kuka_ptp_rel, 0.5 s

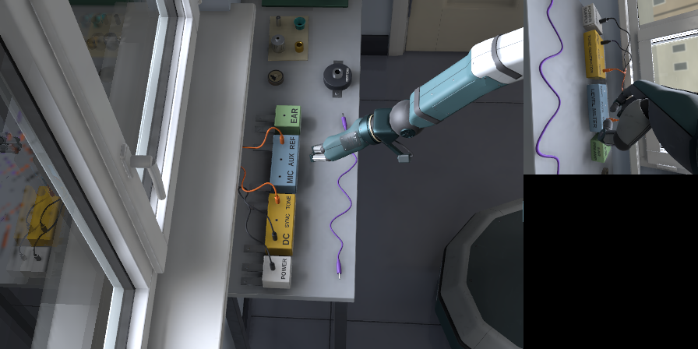R joints -6 17 128 -20 -45, 600 47 85, 46 -38 -81, 75 65 12, 9, tips 17 30 106, 18 64 108, 6 44 74. Torso joints 478. Camera 400 1032 1766, 17 -46 -87, -97 -22 -7

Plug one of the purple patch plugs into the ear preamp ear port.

PTP_REL {A1 9.02, A2 1.53, A3 -3.03, A4 9.64, A5 20.09}
GRIP(8.9)
